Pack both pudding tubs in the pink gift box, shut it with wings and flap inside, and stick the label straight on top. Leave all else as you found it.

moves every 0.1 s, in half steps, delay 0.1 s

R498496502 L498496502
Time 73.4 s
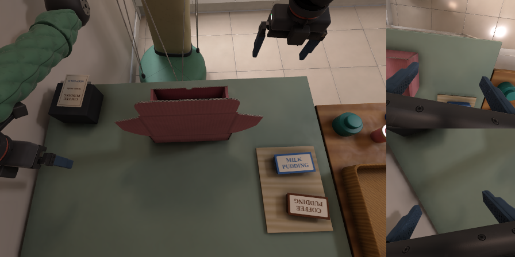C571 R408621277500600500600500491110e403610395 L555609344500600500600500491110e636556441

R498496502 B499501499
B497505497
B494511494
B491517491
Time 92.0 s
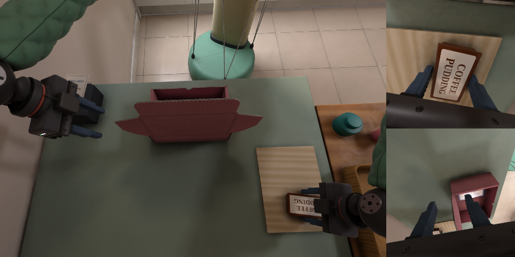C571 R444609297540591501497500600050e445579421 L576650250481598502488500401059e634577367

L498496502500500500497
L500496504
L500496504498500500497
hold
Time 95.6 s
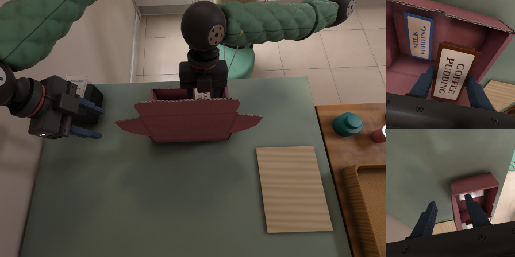C571 R443609297540591502497500600050e445579421 L506627316502594467600500504054e608615397

hold
hold
hold
hold
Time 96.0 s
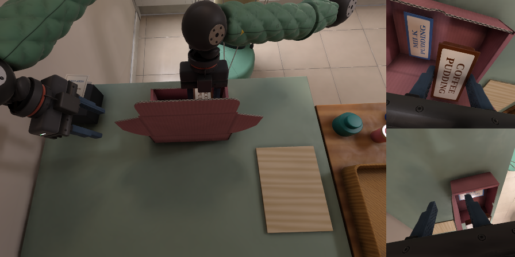C571 R444609297540591501497500600050e445579421 L506627316501594466600500503054e608615397

L500496502
hold
hold
hold
L500544504510500500500e490502502
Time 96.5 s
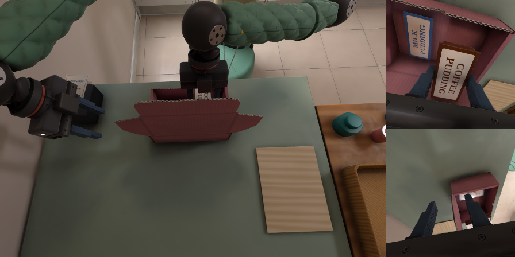C571 R444609297540591502497500600050e445579421 L506627316501594466600500503054e608615397

L500590504518500501500e484508510
L500606504522500501500e480512513
L498584502518500501500
L498556502510500500500
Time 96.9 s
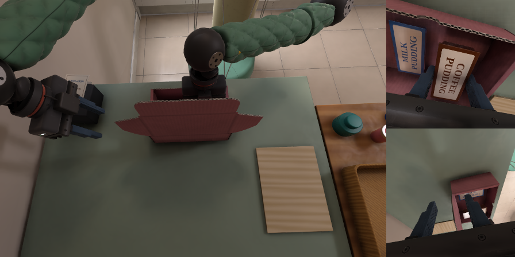C571 R444609297540591501497500600050e445579421 L506642316501597477600500503054e607617400

L500534504504500500518
L500512504
L500500504
hold
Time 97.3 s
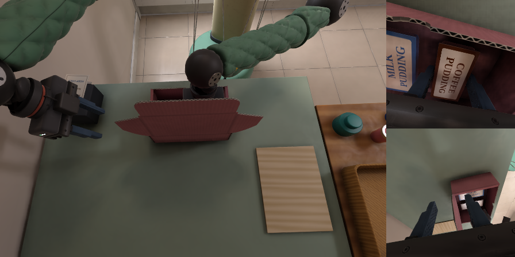C571 R444609297540591502497500600050e445579421 L506651316501598482600500503068e606619402

L500492502
L498464502498500500500
L500434502496500500500
L502410504492502500500
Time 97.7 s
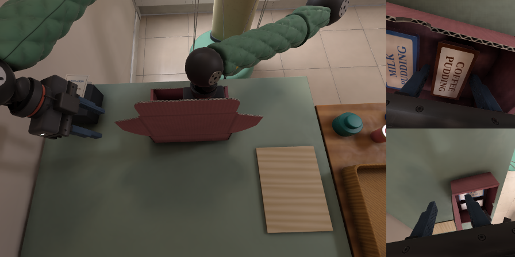C571 R444609297540591502497500600050e445579421 L506649316501598481600500503072e606618401

L508406504488506500497
L520416505488514502500
L532440505490522502500e545480477
L544462503494530502497
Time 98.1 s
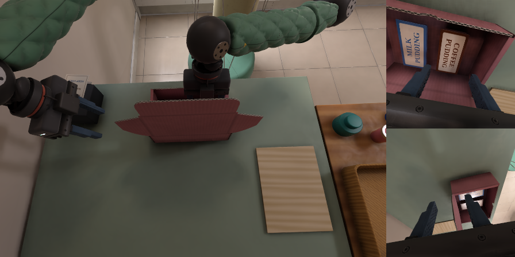C571 R444609297540591502497500600050e445579421 L507633317500597475600500500069e609616398

L552476504496536502500
L556484506498540502497
L554484506498540504500
L556484506498540504497
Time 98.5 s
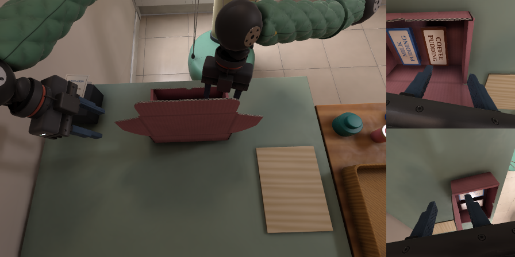C571 R444609297540591502497500600050e445579421 L517626317492596472597501477063e626612396

L556484506496540502500
L554484506496540502497
L554484506498540502500
L552484504498540504497
